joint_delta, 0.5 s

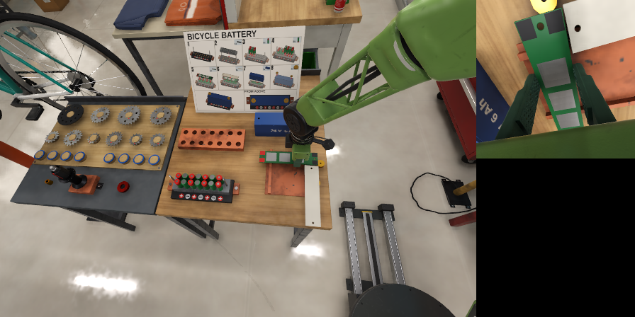R joints 9 38 113 -1 28 -48, 774 -114 26, 0 0 -100, -64 77 0, 46. Torso joints 560. Camera 595 225 727, 41 -25 -88, -69 -71 -12

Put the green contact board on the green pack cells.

R445475444502582553490
